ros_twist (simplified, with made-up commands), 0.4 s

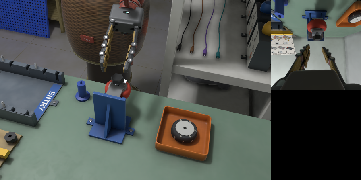R 502 258 182, 93 16 -34, -17 98 -2, 48. Camera 1018 484 646, -67 -22 -71, -34 94 4

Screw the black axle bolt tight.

twist: {linear: {x: 0.016, y: -0.088, z: 0.059}, angular: {x: -0.66, y: 0.65, z: -0.78}}
gripper: {position: 0.044}
